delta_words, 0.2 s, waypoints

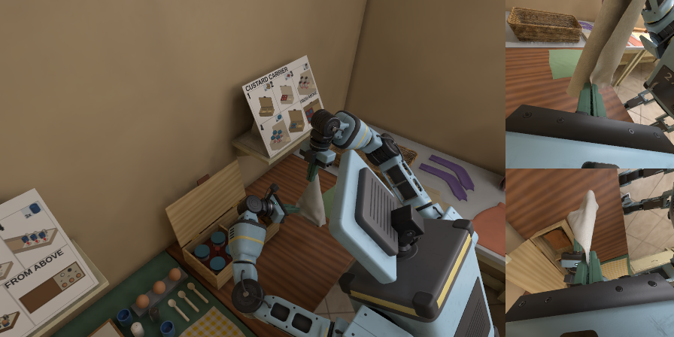R 204 741 823, -12 98 -13, 64 -3 -77, 2. L 167 918 836, 85 41 33, 36 0 -93, 2. Base. Camera 1141, 0 65 76, 100 0 0

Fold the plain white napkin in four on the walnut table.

R close 2 L right 0 tipaway 0 close 1 B500500500
